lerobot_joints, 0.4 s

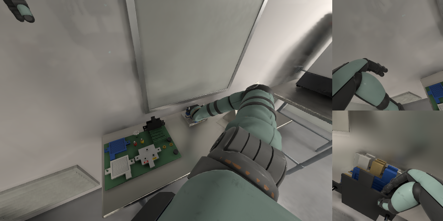R joints 8 91 -54 98 35 -49 -61, 330 -657 118, 64 -74 -21, -18 12 -98, 3, tips 13 31 104, 19 46 105, 3 46 105. L joints 140 24 -79 53 142 -119 100, 423 -76 688, 0 0 -100, -100 0 0, 81, tips 13 10 103, 18 -89 104, 3 -90 105. Torso joints 441. Base. Head -46 41. Camera 51 -64 691, 52 -54 -66, -72 -70 0
{"right_j1.pos": 8.4, "right_j2.pos": 91.1, "right_j3.pos": -54.1, "right_j4.pos": 97.7, "right_j5.pos": 35.4, "right_j6.pos": -49.3, "right_j7.pos": -60.8, "right_grip.pos": 3, "right_thumb_x.pos": 13.4, "right_thumb_y.pos": 30.7, "right_thumb_z.pos": 103.9, "right_index_x.pos": 18.6, "right_index_y.pos": 45.9, "right_index_z.pos": 105.1, "right_middle_x.pos": 3.4, "right_middle_y.pos": 46.2, "right_middle_z.pos": 105.4, "left_j1.pos": 140.0, "left_j2.pos": 24.5, "left_j3.pos": -78.9, "left_j4.pos": 52.9, "left_j5.pos": 141.8, "left_j6.pos": -119.3, "left_j7.pos": 100.1, "left_grip.pos": 100, "left_thumb_x.pos": 12.7, "left_thumb_y.pos": 10.3, "left_thumb_z.pos": 103.3, "left_index_x.pos": 17.8, "left_index_y.pos": -89.0, "left_index_z.pos": 104.3, "left_middle_x.pos": 3.4, "left_middle_y.pos": -89.5, "left_middle_z.pos": 105.3, "t1.pos": 440.8, "forward.pos": 0.0, "left.pos": 0.0, "turn_left.pos": 0.0, "pan.pos": -45.7, "tilt.pos": 41.3}

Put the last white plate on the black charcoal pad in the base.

{"right_j1.pos": 8.4, "right_j2.pos": 91.1, "right_j3.pos": -54.1, "right_j4.pos": 97.7, "right_j5.pos": 35.4, "right_j6.pos": -49.3, "right_j7.pos": -60.8, "right_grip.pos": 11, "right_thumb_x.pos": 13.4, "right_thumb_y.pos": 27.7, "right_thumb_z.pos": 103.9, "right_index_x.pos": 18.6, "right_index_y.pos": 48.4, "right_index_z.pos": 105.1, "right_middle_x.pos": 3.4, "right_middle_y.pos": 50.3, "right_middle_z.pos": 105.4, "left_j1.pos": 139.9, "left_j2.pos": 24.4, "left_j3.pos": -78.9, "left_j4.pos": 52.8, "left_j5.pos": 141.8, "left_j6.pos": -119.4, "left_j7.pos": 100.1, "left_grip.pos": 100, "left_thumb_x.pos": 12.7, "left_thumb_y.pos": 10.3, "left_thumb_z.pos": 103.3, "left_index_x.pos": 17.8, "left_index_y.pos": -89.0, "left_index_z.pos": 104.3, "left_middle_x.pos": 3.4, "left_middle_y.pos": -89.5, "left_middle_z.pos": 105.3, "t1.pos": 440.8, "forward.pos": 0.1, "left.pos": -0.1, "turn_left.pos": 0.0, "pan.pos": -45.7, "tilt.pos": 41.3}
